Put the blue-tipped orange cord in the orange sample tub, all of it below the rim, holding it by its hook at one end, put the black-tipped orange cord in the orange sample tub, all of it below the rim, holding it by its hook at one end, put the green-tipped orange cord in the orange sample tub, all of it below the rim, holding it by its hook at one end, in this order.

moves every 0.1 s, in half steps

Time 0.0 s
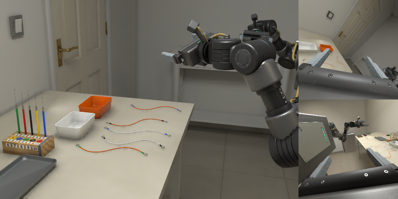C519 R614562619472507404404495528110e686593697 L522548515453507588579459545110e587592435

hold
B500500494
B500500480
L501500503 B500500461
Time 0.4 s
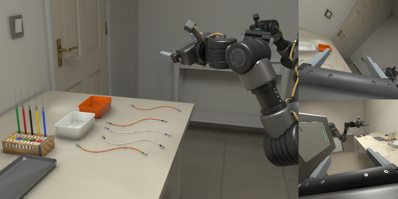C519 R616562621468507405405495531110e689593696 L521548520456507590581459542110e584592437

R503500504 B500500446
L501498507 B500500439
B500500438
B500500446
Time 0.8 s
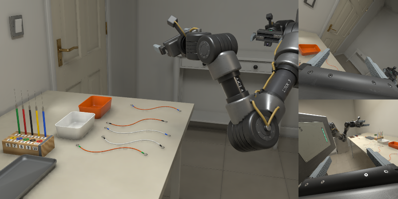C519 R629562631452507412412495547110e713593692 L518548548473507596587459528110e566592454

B500500460
L500500496 B500500479
hold
R497500498 L498502495
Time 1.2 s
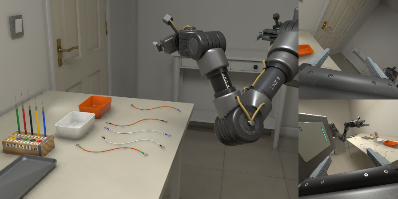C519 R634562633447507415415495552110e724593688 L518548556478507597588459523110e559592462

hold
hold
R502500501
L502498501
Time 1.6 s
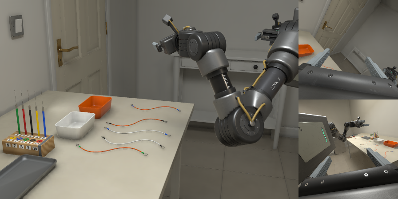C519 R633562633448507415415495552110e723593689 L518548556478507597588459523110e559592462

hold
hold
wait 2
L494512510496500500497
L486528524490500501489
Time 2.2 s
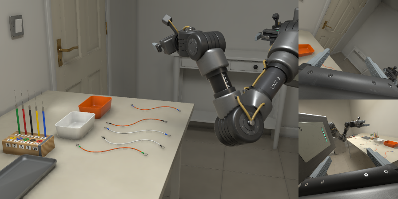C519 R633562633448507415415495552110e723593689 L517549557478509597588459524105e559592462

L476548544484498505500
L467564559476498505492
L460576567475496504500
L457582572472496505492
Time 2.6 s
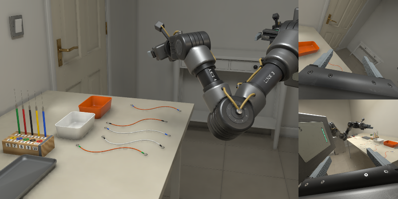C519 R633562633448507415415495552110e723593689 L511560567477520595589465529091e553587464

L457584572472496505500
L457584572469496506491
L457584572469496506500e447470550
L457584572471496507492e449490570
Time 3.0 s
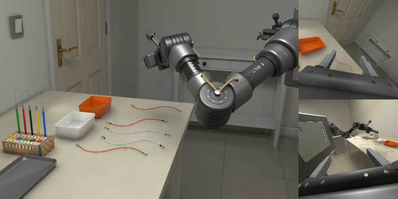C519 R633562633448507415415495552110e723593689 L502578583473540588589476538068e543580470

L459584573472498505500e454508586
L459584573472498505492e459518598
L457582572472498505500
L459582573471496507492
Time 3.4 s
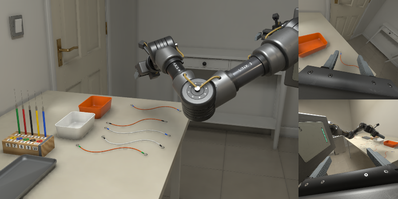C519 R633562633448507415415495552110e723593689 L493595597471554579589486543052e535582488

L460580572471496507500
L461580570472496505494
L463582566475496504500
L468580558477498503500
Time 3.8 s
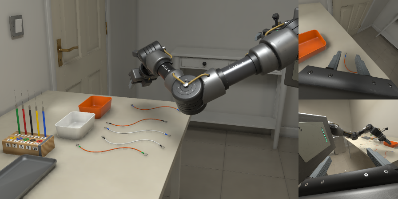C519 R633562633448507415415495552110e723593689 L486610610467566567589497546044e531585508

L478566538486498504500
L488548521495498502500
L498526508
hold
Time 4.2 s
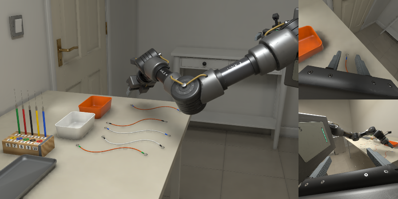C519 R633562633448507415415495552110e723593689 L484619614466569564589500546044e532588515

L500502500
hold
L500500500
L499504502500500500488
L497516505
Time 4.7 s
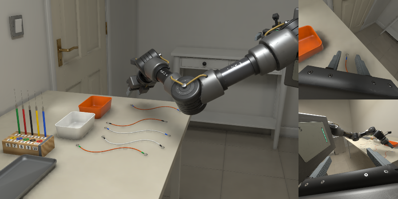C519 R633562633448507415415495552110e723593689 L484619614466569564588500547044e532588515

L496532511
L496548516
L496552516
L497546510
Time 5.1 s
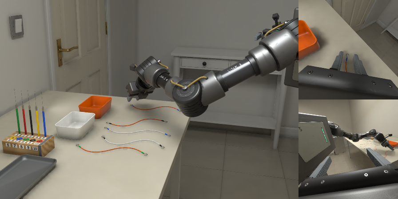C519 R633562633448507415415495552110e723593689 L483627617467569564589500546032e534591517

L498534503
L500528500
L501518498
hold
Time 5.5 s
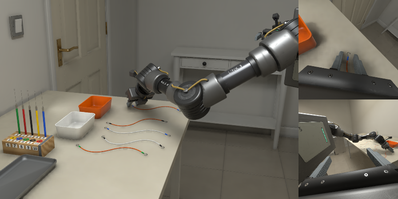C519 R633562633448507415415495552110e723593689 L482632617466569564588500547032e535593518

hold
hold
L501506498498500499468
hold
hold
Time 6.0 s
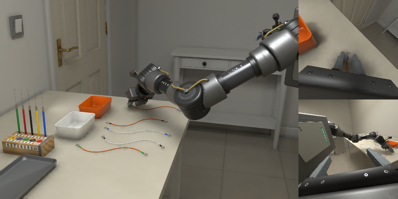C519 R634562633448507415415495552110e723593689 L483632617466569564588500547019e535593517

L500506500
hold
hold
hold
hold
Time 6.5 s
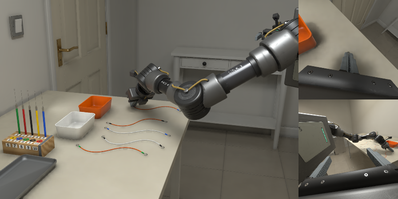C519 R634562633448507415415495552110e723593689 L483632617466569564588500547003e535593517

L498464499e493490505
L498420499e483472506
L496380495500496500500
L497374489500490500500
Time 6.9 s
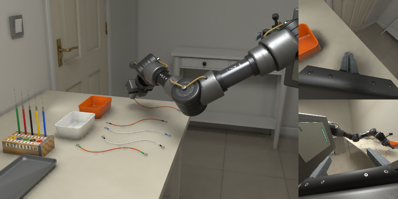C519 R633562633448507415415495552110e723593689 L482621617466569564588500547003e532589518

L494372483501482503500
L488376480501478503500
L483376477501474503500e467422509
L478378474502474501500e464400503
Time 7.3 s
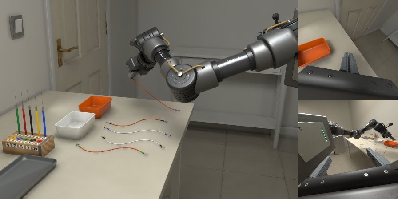C519 R633562633448507415415495552110e723593689 L480596613456568559581501559003e527577520

L476388468501474503500e466392490
L475402467501474503500e473394487
L471424466501474503500e482410487
L465440464502474501500e488426489
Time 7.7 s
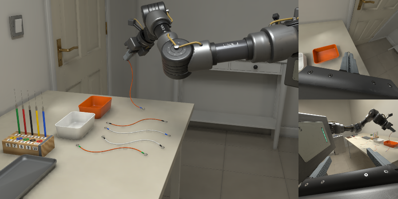C519 R633562633448507415415495552110e723593689 L476577607445566551569502572003e521557518

L454454463502474501500e492438489
L444458462502474501500e495436488
L434458458501472503500e497432489
L426454456501472503500e498432495
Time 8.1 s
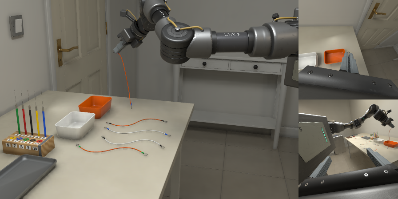C519 R633562633448507415415495552110e723593689 L465568599436565541555501583003e520544515

L423448457503474504500e499444502
L424448460503474504500
L430448465503474504500
L435452473501474503500
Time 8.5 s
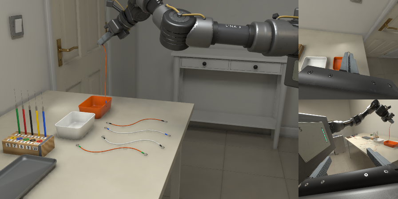C519 R633562633448507415415495552110e723593689 L450558591429564530539501592003e520535517

L445464480501474503500
L448476487500474504500
L452490491500478504500
L456500496501484503500
